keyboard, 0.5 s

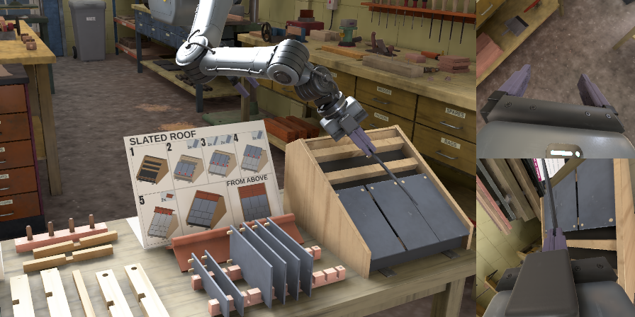R 311 405 1183, 67 74 5, -74 67 -6, 4. L 63 532 2349, 66 74 -12, -44 25 -86, 94. Base. Camera 671, 0 35 94, 100 -1 0

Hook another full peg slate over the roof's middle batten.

R> d28 f46 w42 i14 e6 l11 x4
